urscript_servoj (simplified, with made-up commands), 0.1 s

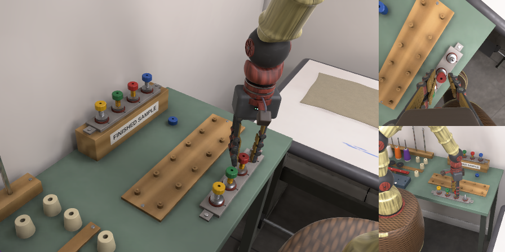R joints 39 5 41 108 0 25 13, 366 -272 65, 0 0 -100, -79 -61 0, 35. Torso joints 253. Camera 147 349 623, 42 -68 -60, -82 -57 7
servoj([0.6802, 0.0950, 0.7225, 1.8795, -0.0052, 0.4394, 0.2343])
rq_move(187)
set_torso([0.253])

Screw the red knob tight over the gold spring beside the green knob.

servoj([0.6790, 0.0976, 0.7218, 1.8788, -0.0026, 0.4384, -0.2205])
